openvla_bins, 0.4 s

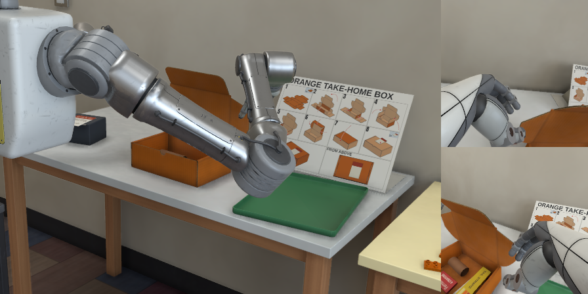R 69 -102 1661, -50 70 52, 38 -36 85, 34, tips 14 25 134, 25 76 135, 7 76 136, -11 76 131. L -243 -214 1916, 62 79 -5, -40 25 -88, 33, tips 15 -26 134, 25 -75 135, 7 -76 135, -11 -77 132. Base. Camera 1394, 4 -95 -31

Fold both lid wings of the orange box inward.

154 109 158 130 157 183 84 128 128 128 128 128 128 128 128 128 128 128 128 128 128 129 128 128 128 82 128 128 128 128 128 128 128 128 128 128 128 128 128 128 128
